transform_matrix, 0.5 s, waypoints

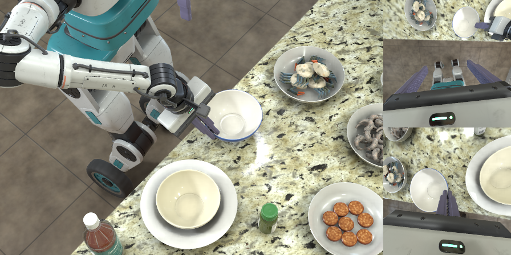R 503 -236 85, 29 27 -92, -25 -91 -34, 3. L 371 -42 309, 0 0 -100, 0 -100 0, 128. Camera 857 -807 1188, -31 43 -85, 86 51 -5
right matrix: 0.926 -0.248 0.285 0.503 -0.325 -0.907 0.268 -0.236 0.192 -0.341 -0.920 0.085; gripper: 0.003
left matrix: 1.000 0.001 -0.001 0.371 0.001 -1.000 0.000 -0.042 -0.001 0.000 -1.000 0.309; gripper: 0.128

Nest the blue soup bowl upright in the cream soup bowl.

right matrix: 0.848 -0.407 0.340 0.494 -0.492 -0.843 0.217 -0.289 0.199 -0.351 -0.915 0.134; gripper: 0.001
left matrix: 1.000 0.001 0.000 0.370 0.001 -1.000 0.000 -0.042 0.000 0.000 -1.000 0.309
